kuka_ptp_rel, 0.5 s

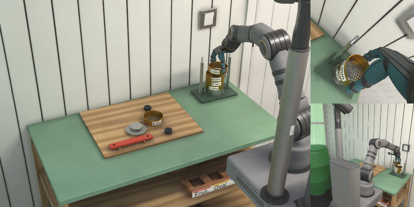R joints -11 26 -22 88 23 32 -20, 603 -33 157, -1 0 -100, 100 -3 -1, 75, tips 14 -5 104, 18 82 105, 4 82 106. Torso joints 574. Base. Camera -918 964 1096, 77 -36 -53, -42 -91 -1

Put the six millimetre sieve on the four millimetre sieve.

PTP_REL {A1 1.97, A2 5.61, A3 1.08, A4 -6.45, A5 1.18, A6 0.95, A7 -0.10}
GRIP(59.9)
